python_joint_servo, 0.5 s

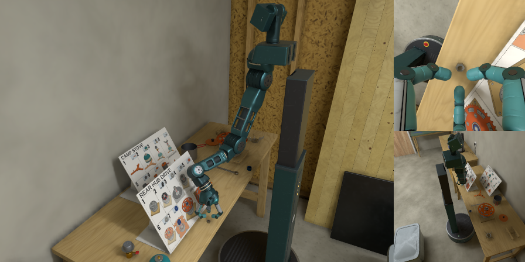R joints -69 22 64 38 -98 73, 159 396 38, 0 0 -100, 100 -6 0, 29, tips 0 -23 136, 19 11 136, -20 11 136. Torso joints 813. Base. Camera -340 1358 996, 45 -79 -42, -87 -49 -2
arm.servo_j([-1.204, 0.383, 1.111, 0.669, -1.703, 1.283])
arm.gripper.move(0.029)
arm.move_thumb(0.000, -0.023, 0.136)
arm.move_index(0.019, 0.011, 0.136)
arm.move_middle(-0.020, 0.011, 0.136)
torso.move(0.813)
base.move(0.000, 0.000, 0.000)

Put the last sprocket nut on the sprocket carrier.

arm.servo_j([-1.206, 0.426, 0.914, 0.655, -1.579, 1.191])
